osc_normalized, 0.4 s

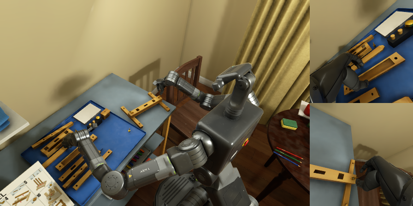R 546 -161 110, 0 0 -100, 93 -37 0, 13, tips 15 28 124, 15 66 125, 6 44 75, -10 40 66, -21 39 60. L 570 480 62, 0 0 -100, -98 -17 0, 46, tips 15 -16 124, 24 -77 125, 6 -77 125, -10 -40 66, -22 -40 59. Base. Camera -166 699 1137, 46 -53 -72, -70 -71 7

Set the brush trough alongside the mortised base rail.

[0.000, 0.000, 0.000, 0.000, 0.000, 0.000, 0.73, 0.000, 0.000, 0.000, 0.000, 0.000, 0.000, 0.000, 0.000, 0.000, 0.000, 0.000, 0.000, 0.000, 0.000, 0.000, -0.020, -0.005, -0.248, 0.000, 0.000, 0.000, 0.03, 0.000, 0.000, 0.000, 0.000, 0.000, 0.000, 0.000, 0.000, 0.000, 0.000, 0.000, 0.000, 0.000, 0.000, 0.000, 0.000, 0.000, 0.000]
